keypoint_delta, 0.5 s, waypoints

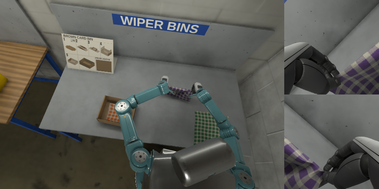R 440 1006 540, 3 99 16, 21 -16 96, 0, tips 16 42 123, 22 57 125, 4 56 124. L 213 1004 587, 3 99 16, -21 16 -96, 0, tips 16 -42 123, 21 -56 125, 5 -56 124. Base. Camera 1978, 4 90 44, 100 -5 0

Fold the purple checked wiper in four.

R501500500500500500500501500t501515494i498489496m500497499 L500500500500501496502499505t501485494i499510495m500505498 B500500500
